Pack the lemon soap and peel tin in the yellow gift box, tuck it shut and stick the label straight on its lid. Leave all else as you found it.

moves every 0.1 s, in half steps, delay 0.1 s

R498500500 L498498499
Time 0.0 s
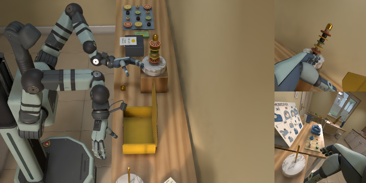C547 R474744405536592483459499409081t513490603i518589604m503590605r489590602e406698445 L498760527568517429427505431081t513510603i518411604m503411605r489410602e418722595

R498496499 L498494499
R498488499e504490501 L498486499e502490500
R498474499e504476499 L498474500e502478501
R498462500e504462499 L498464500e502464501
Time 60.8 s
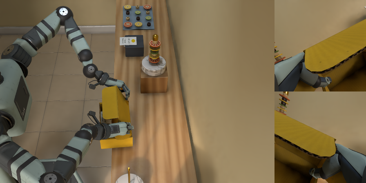C547 R488775447527584548595468502033t513512604i520556606m505558605r492534556e432726356 L484773490534584457406532488033t513489604i520443605m505443605r492466556e413706562

R509492502i500494500m500496500 L510492498i500504500m500506500
R509492502i500494500m500496500 L510492498i500504500m500506500
R511492501i500494500m500496500 L510494498i500504500m500506499
R511496501i500494499m500496500e507504504 L510496498i500505500m500506499
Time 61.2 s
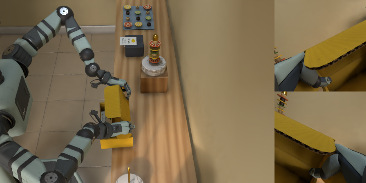C547 R490773447527583548595468502027t513512604i520550606m505553605r492534556e433725357 L486771490534584457406532488027t513489604i520448605m505451606r492466556e413705561

R510498500i500494499m500495500e503506505 L510500498i500505500m500505500
R508500500m500495500e505502505 L510500498i500505500m500504500
R511500501498500500500i500499500m500495500e506502509 L510500498i500505500
R513502501i500501500m500495500 L512502497i500505500
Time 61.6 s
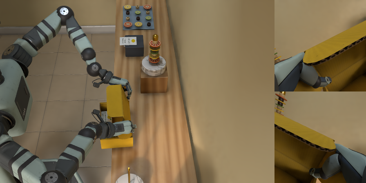C547 R492772447527583548595468502022t513512604i520544605m505547605r492534556e433725357 L489770490534583457406532488021t513489604i520453605m505457605r492466556e414705560

R516502500t500506500i499499500m500500499 L516502498t500493500i500501499m500501499r500500499
R521502501t500512499i499496499m500498499r500500498 L522504499t501487499i499502498m500504498r500500498
R527504501t501518497i498493497m500496497 L528504497t501481497i498504497m499506497r500500497
R529506501t501518496i498492497m500494497r500500497 L530506497t501483497i499505498m499506497
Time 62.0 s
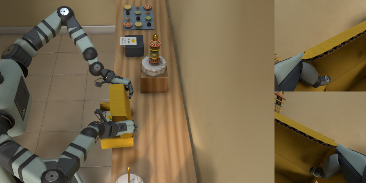C547 R495771448527584548595468502015t513516604i520543605m505544604r492534556e434725358 L492770491534583457406532488013t513484604i520457604m505459604r492466555e415705559

R531508500t501515496m499494497 L532508496t501486496i499506498m499507497r500500498
R535506501i498492497m499495498r500500498 L537506499i499506499m499506498r500500498
R540504502i498491496m499494499r500500498 L541504498t500489497m499508497r500500498
R542506504r500500498 L543506499r500500498
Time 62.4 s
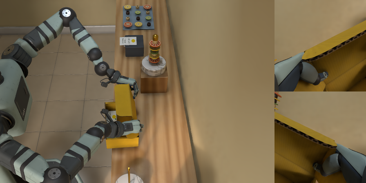C547 R502772448527583548595468502000t513528603i519539604m504540602r492534553e435724361 L498770491534584457406532488000t514474603i519462603m505463603r492466552e418705556

R542506504r500500498 L543506499m498506497r500500498
R542506504t501511497i496494497r500500498 L543506499i500502499m499505497r500500498
R542504502m501497498r500500498 L543504498t501487496r500499498
R542504502 L543504498r500499498
